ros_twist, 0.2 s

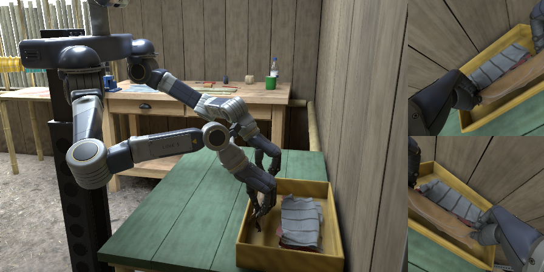R 607 -270 114, 0 8 -100, 100 5 0, 0, tips 15 40 125, 21 53 126, 3 49 125, -12 47 122, -28 49 109. L 607 -73 115, 0 -8 -100, -100 6 0, 0, tips 15 -39 125, 19 -53 126, 4 -49 125, -13 -47 121, -28 -49 109. Base. Camera 681 -1103 580, -25 92 -30, 97 25 -2

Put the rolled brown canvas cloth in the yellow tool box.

right_twist: {linear: {x: -0.003, y: -0.002, z: -0.059}, angular: {x: 0.00, y: 0.00, z: 0.00}}
right_gripper: {position: 0.000}
right_thumb: {thumb_x: 0.000, thumb_y: 0.000, thumb_z: 0.000}
right_index: {index_x: 0.000, index_y: 0.000, index_z: 0.000}
right_middle: {middle_x: 0.000, middle_y: 0.000, middle_z: 0.000}
right_ring: {ring_x: 0.000, ring_y: 0.000, ring_z: 0.000}
right_little: {little_x: 0.000, little_y: 0.000, little_z: 0.000}
left_twist: {linear: {x: 0.004, y: -0.002, z: -0.059}, angular: {x: 0.00, y: 0.00, z: 0.00}}
left_gripper: {position: 0.000}
left_thumb: {thumb_x: 0.000, thumb_y: 0.000, thumb_z: 0.000}
left_index: {index_x: 0.000, index_y: 0.000, index_z: 0.000}
left_middle: {middle_x: 0.000, middle_y: 0.000, middle_z: 0.000}
left_ring: {ring_x: 0.000, ring_y: 0.000, ring_z: 0.000}
left_little: {little_x: 0.000, little_y: 0.000, little_z: 0.000}
cmd_vel: {linear: {x: 0.000, y: 0.000}, angular: {z: 0.00}}
